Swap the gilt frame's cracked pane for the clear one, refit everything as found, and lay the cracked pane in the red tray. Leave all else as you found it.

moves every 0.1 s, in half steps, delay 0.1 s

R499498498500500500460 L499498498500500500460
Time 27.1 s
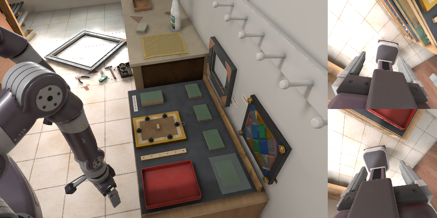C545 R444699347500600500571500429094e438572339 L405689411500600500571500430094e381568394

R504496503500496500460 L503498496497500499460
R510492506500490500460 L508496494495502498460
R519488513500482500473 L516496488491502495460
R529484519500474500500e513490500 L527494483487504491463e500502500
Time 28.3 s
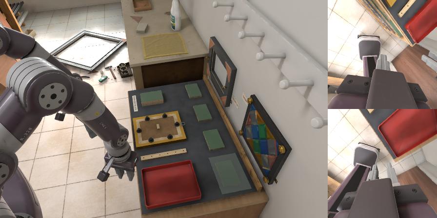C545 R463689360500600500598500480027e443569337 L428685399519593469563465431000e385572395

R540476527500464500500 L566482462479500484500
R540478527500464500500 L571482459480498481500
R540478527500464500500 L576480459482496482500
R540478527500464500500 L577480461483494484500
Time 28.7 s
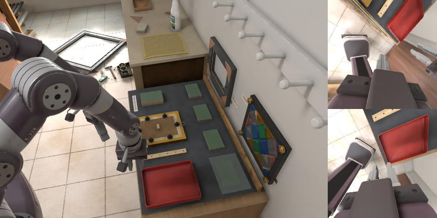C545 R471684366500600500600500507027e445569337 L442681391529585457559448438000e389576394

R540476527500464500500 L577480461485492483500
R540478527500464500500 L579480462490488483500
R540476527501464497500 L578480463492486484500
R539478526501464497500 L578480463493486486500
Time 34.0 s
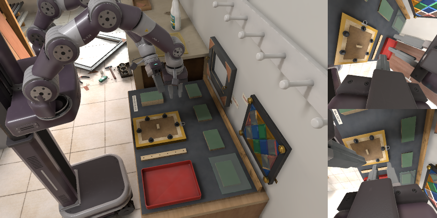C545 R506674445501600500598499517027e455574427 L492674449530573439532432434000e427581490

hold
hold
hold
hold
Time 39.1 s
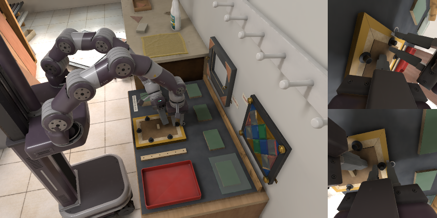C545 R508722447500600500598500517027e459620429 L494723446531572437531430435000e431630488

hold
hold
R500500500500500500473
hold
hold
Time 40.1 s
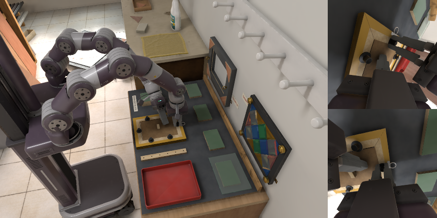C545 R508720447500600500598500517012e458618429 L494723446531572437531430435000e431630488

R505464473
R510478446
R513492421
R515500402
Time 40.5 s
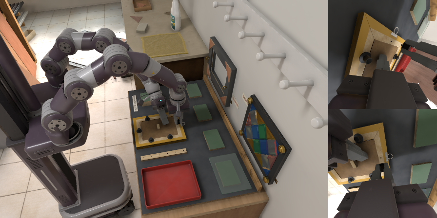C545 R510714439500600500598500517012e458614422 L494723446531571437531430435000e432630488

R516502395
R516502395
R516502404
R512510428
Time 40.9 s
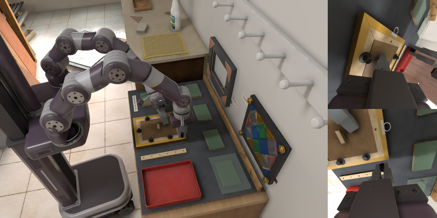C545 R513714418500600500598500517012e459614411 L494723446531572437531430435000e431630488

R509522454
R503532479
R501534493500500500500
R500522500
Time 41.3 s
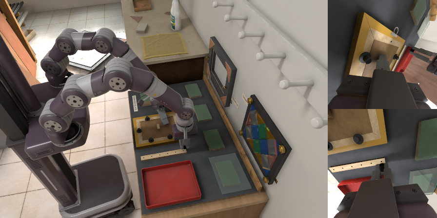C545 R514719409500600500598500517012e462618407 L494723446531572437531430435000e431630488

R501508502
hold
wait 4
R499502503
R497506504
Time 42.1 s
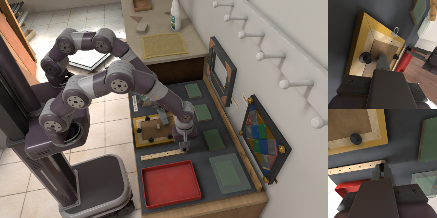C545 R514721409500600500598500517012e462619407 L494723446531572437531430435000e431630488

R495510504
R496514506
R500516504
R503516501
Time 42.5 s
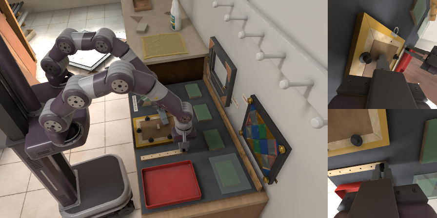C545 R514723410501600500598499517012e463620408 L494723446531572437531430435000e431630488

hold
R500504500
hold
hold
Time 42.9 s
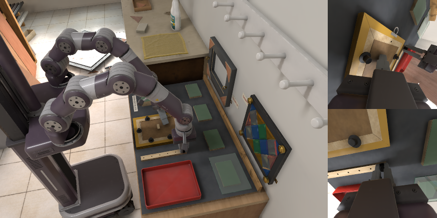C545 R514725409500600500598500517012e463621408 L494723446531572437531430435000e431630488

R501500502500500500514
hold
hold
R502500499
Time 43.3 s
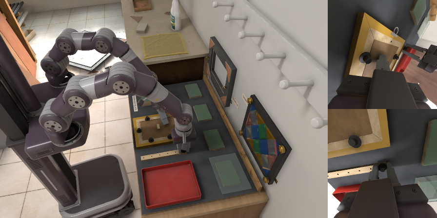C545 R514725410501600500598499517026e463620408 L494723446531572437531430435000e431630488

R502498499 L496524500
R500484500 L496510500504498503500
R499470503 L496494500504496503500
R492464511 L498480496498490501500
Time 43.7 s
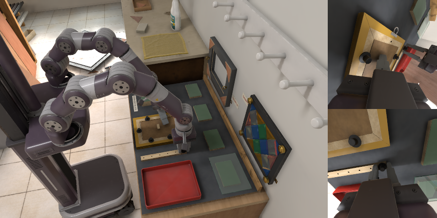C545 R514723409501600500598499517026e462619408 L494723446531572438531431435000e431628488

R484464521 L502468490493484495500
R465474539 L508470474489478492500
R454488556 L513482463487476491500
R449498565499500503500 L514496460488478493500
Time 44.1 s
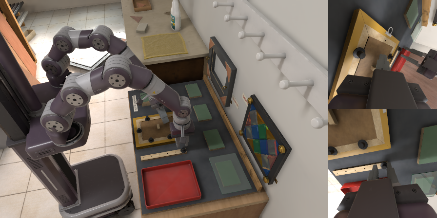C545 R509717415501600500598499517026e457612412 L496718442540568438537426443000e427626485

R451500564 L513504467490482494500
R462502550 L507514481493488495500
R474502533 L503522492
R484502517 L499526498497498499500
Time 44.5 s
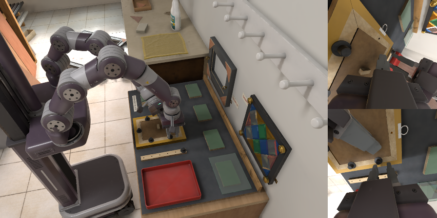C545 R501718426500600499599500517026e454610418 L498720436550562439539422452000e427631482

L497526499
L498524501
L498530501
R502502499 L498530501
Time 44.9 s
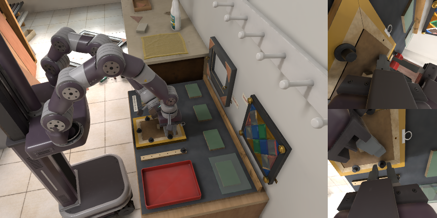C545 R499717428500600500599500517026e454609418 L498723436551560438538420454000e427634482

hold
hold
hold
hold
R502510499
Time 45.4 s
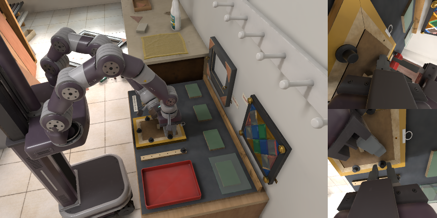C545 R499718428500600500599500517026e454610418 L498723436551559438538419454000e427634482

R502520499
R504526498
R503522496
R501512497
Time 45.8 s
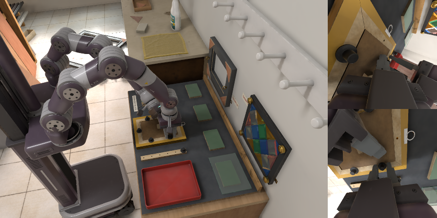C545 R499722427499600500598501517026e456612418 L498723436551559438538419454000e427634482

hold
hold
R503502501500500500473
hold
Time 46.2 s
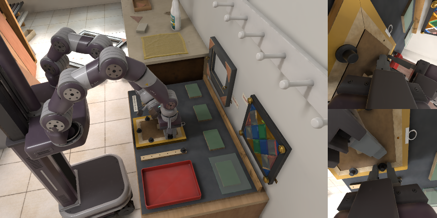C545 R499722427500600500599500517022e456613418 L498723436551559438538419454000e428634482

hold
hold
R503498501
R503484501
R504468498
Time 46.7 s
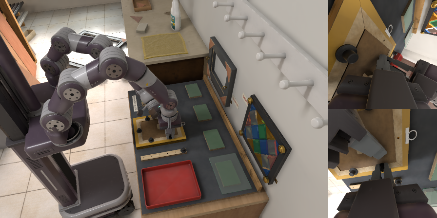C545 R499722427500600500599500517012e455612418 L498723436551559438538419454000e427634482

R505458493
R507464481
R514476460
R520492439
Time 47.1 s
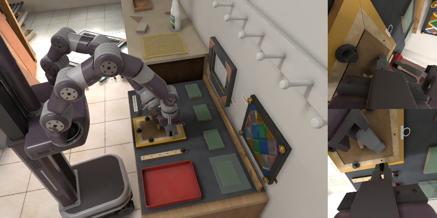C545 R500714423500600500598500517012e453608415 L498723436551559438538419454000e428634482

R522500425
R522504425
R517514443
R512526465
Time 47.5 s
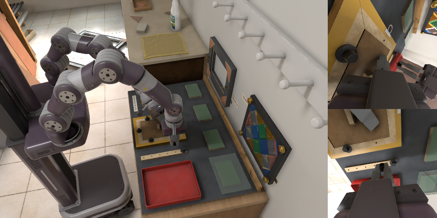C545 R505715409500600500599500517012e455610408 L498723436551559438538419454000e427634482

R506534486
R503532496
R502522499
hold
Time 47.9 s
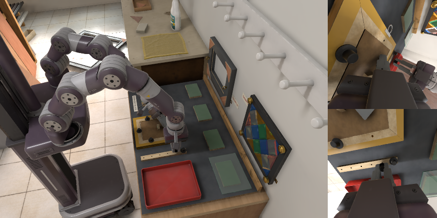C545 R505721407500600500598500517012e458614407 L498723436551559438538419454000e427634482

hold
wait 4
R501504502
R500508504
R499512507
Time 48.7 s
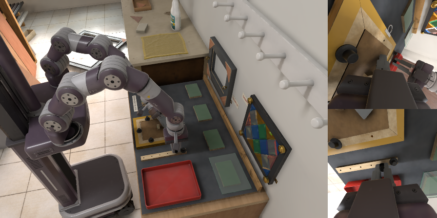C545 R505721407500600500599500517012e458614407 L498723436551559438538419454000e428634482

R501514506
R502516504
R503518501
hold
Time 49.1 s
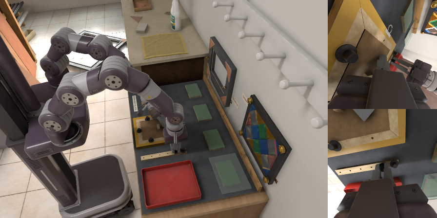C545 R505723408500600499599500517012e459615407 L498723436551559438537419454000e428634482

hold
R503504496
R504490494
R504488494
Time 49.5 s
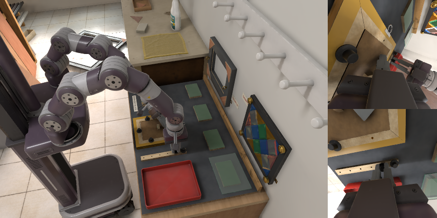C545 R505722407500600500598500517012e458614407 L498723436551559438538419454000e427634482

hold
hold
hold
R502500499
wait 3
R501502502
R502506504
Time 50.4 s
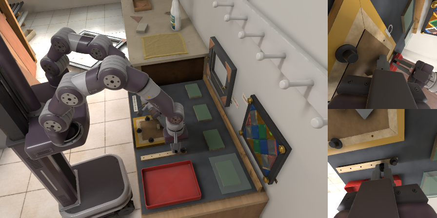C545 R505721407500600500599500517012e458614407 L498723436551559438538419454000e428634482

R501512506
R501516506
R502516504
R502516499
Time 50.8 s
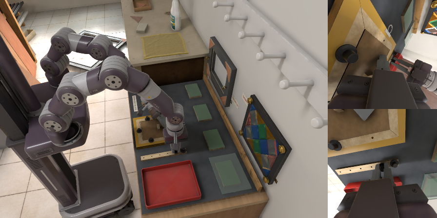C545 R505723408500600499599500517012e459615407 L498723436551559438538419454000e428634482

hold
hold
hold
R503502501500500500514
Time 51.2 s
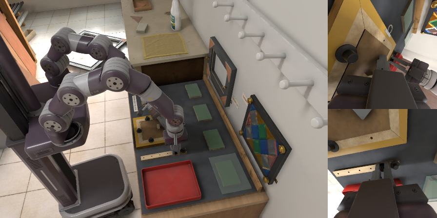C545 R505725408500600500599500517012e459616407 L498723436551559438538419454000e428634482

hold
hold
R500500500
R500498500 L498526501
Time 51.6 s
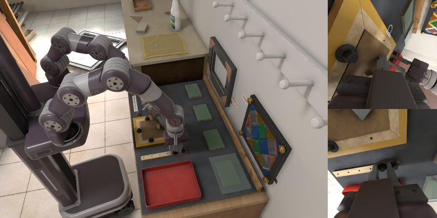C545 R505725408500600500599500517026e459616407 L498723436551559438538419454000e428634482

R502486499 L498510501
R501472502 L496492500
R492464506 L490476498
R477462513 L478464495503502501500
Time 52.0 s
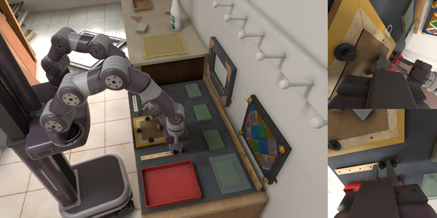C545 R505721408500600500599500517026e457612407 L498722436550561439540421453000e426631482

R456472523 L449468491502506499500
R439486534 L424486485500508500500
R425496543 L416498483500508500500e470476492
R420500545 L422504484500506500500e473482491
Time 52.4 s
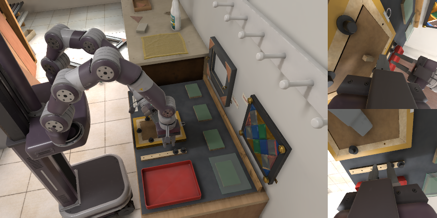C545 R494717414500600500599500517026e450605411 L485718433547562437537421451000e420624480

R421500544503498501500 L446514488
R429500541 L469528495
R446500530 L488530499
R465504519 L496528502
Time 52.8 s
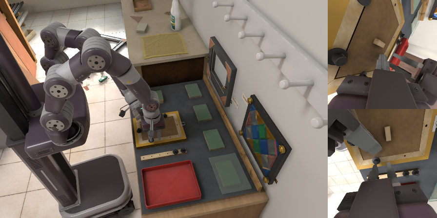C545 R480717422500600500598500518026e444600415 L477722432547562436537421451000e418626479

R483504510 L498526501
L496528502
L498528501
L496528502
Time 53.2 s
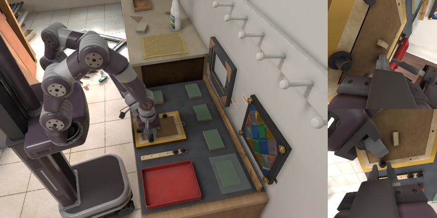C545 R477717423500600501598500518026e443600416 L477723432548559435535419452000e419628479

hold
L496526502504500505500
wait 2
R502510499
R502520499
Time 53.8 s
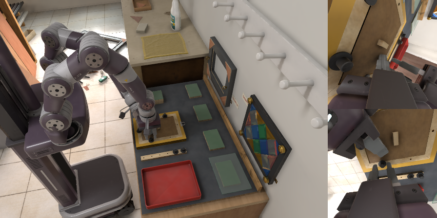C545 R477717423500600501598500518026e444601416 L477723432548559435535419453000e419628479

R502526499
R502522499
hold
R500504500
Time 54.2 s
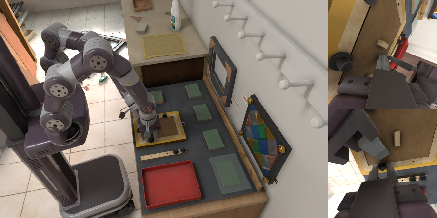C545 R477722423500600501598500518026e446604416 L477723432548559435535419453000e419628479

hold
R503500501500500500473
R503500501
hold
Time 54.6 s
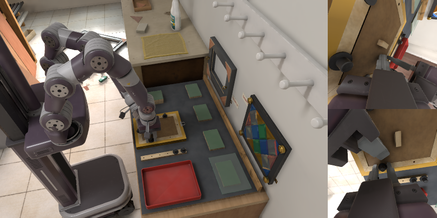C545 R477722423500600501598500518013e446603416 L477723432548559435535419453000e419628479

hold
R503490501
R503474501
R505458496
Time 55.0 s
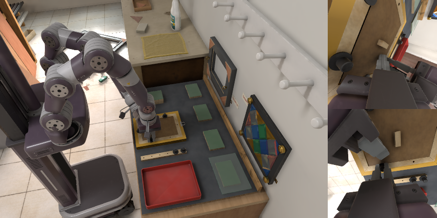C545 R477720423500600501598500518012e445602416 L477723432548559435535419453000e419628479

R513460489
R529472473
R549488454
R564498440
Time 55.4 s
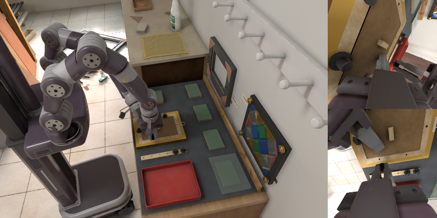C545 R483714418500600501598500518012e444600412 L477723432548559435534419453000e419628479

R571500435
R563506441
R545518456
R526528476
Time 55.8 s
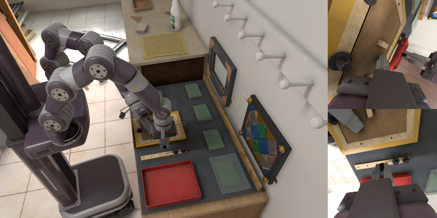C545 R495715406499600501598500518012e451605406 L477723432548559435535419452000e419628479

R512534492
R502530499
hold
hold
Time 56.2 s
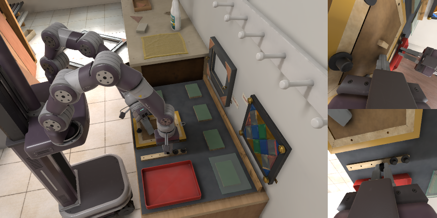C545 R496721405500600501598500518012e454609405 L478723432548559435535419452000e419628479

hold
R503502501
hold
hold
hold
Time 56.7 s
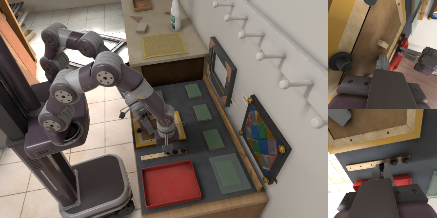C545 R496721405500600501598500518012e454609405 L478723432548559435534419452000e419628479

R501502502
R500508504
R499512507
R502514508
R502514504
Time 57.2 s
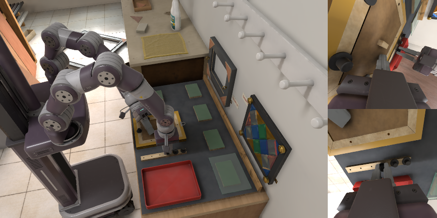C545 R496723406500600500598500518012e455610406 L478723432548559435534419452000e419628479

R501516502
R500512500
hold
hold
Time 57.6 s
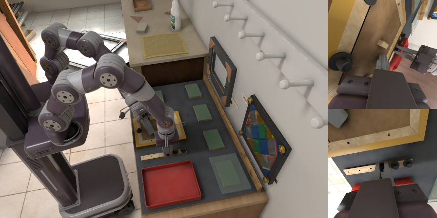C545 R496725406500600501598500518012e456611406 L478723432548559435534419452000e419628479

hold
hold
R501502502
hold
R501504502
hold
hold
R503500501
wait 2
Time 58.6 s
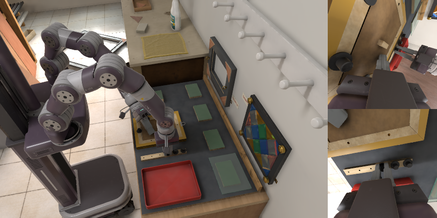C545 R496725406500600501598500518012e456611406 L478723432548559435534419452000e419628479

hold
R500500500500500500514
hold
hold
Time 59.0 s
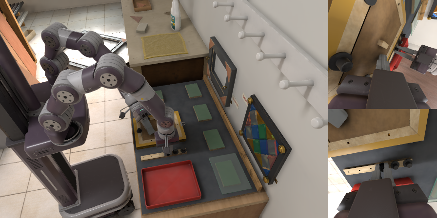C545 R496725406500600500598500518026e456611406 L478723432548559435534419452000e419628479

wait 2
R501490502 L496514502
R501476502 L496498502505502506500
R495464507 L496484500507508505500
R483462515 L494474501509518505500
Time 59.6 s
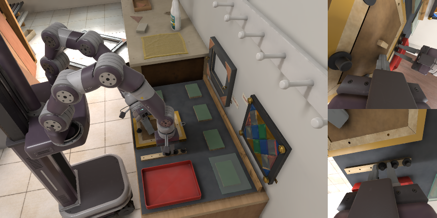C545 R496722406500600501598500518026e453608406 L477722432546561435536421451000e418626479

R463472533 L492470511511526504500
R446486550498502501500 L491478522511528504500
R435496563 L493488532511528504500
R426500569 L494496538511530504500
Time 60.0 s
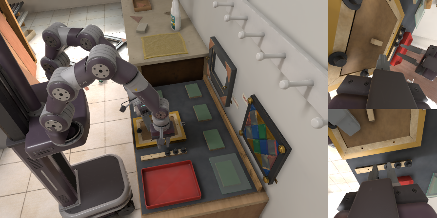C545 R488717414500600500599500517026e447603412 L476718434533566433528425440000e421621483

R422500573500500500500 L493502537509528505500
R422500573 L493504532509524505500
R425500570 L494510525506516504500
R429500565 L497518517503510501500
